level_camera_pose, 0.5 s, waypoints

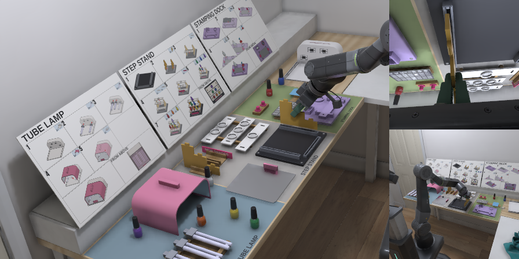R 233 977 1722, -51 80 32, -53 0 -85, 4. Base. Camera 1063, -6 50 86, 99 12 0
R558744680449580532447500415004 B500500500

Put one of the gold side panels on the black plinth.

R558747680450580532446500416000
